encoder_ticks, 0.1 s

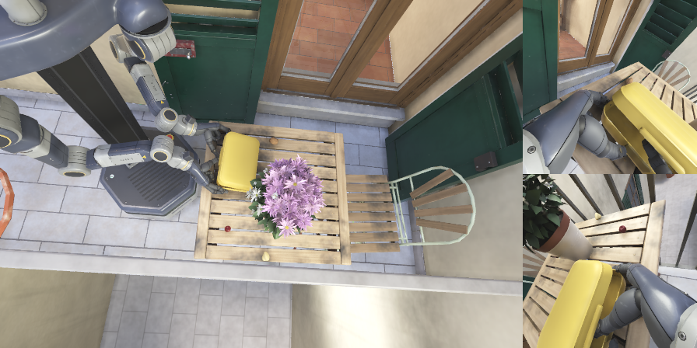R joints -68 10 13 90 -25 -54 126, 407 189 745, 26 86 -45, 76 -47 -45, 96, tips 15 -10 124, 26 120 117, 10 120 121, -10 41 62, -21 40 56. L joints 7 -41 -20 117 -74 -57 161, 323 265 729, 84 7 -53, 17 -97 15, 82, tips 15 1 124, 23 -98 125, 6 -93 125, -10 -40 67, -21 -39 60. Torso joints 482. Camera 661 -7 1710, -15 30 -94, 66 74 13
1270,2164,2199,3075,1759,1438,3483,96,15,-10,124,26,120,117,10,120,121,-10,41,62,-21,40,56,2133,1576,1818,3378,1204,1395,3885,82,15,1,124,23,-98,125,6,-93,125,-10,-40,67,-21,-39,60,482

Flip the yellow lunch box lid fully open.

1274,2168,2195,3073,1795,1447,3462,96,15,-10,124,24,106,124,6,104,125,-10,41,63,-21,40,56,2119,1569,1838,3386,1234,1440,3873,58,15,1,124,21,-62,124,5,-81,125,-10,-41,66,-21,-39,60,482
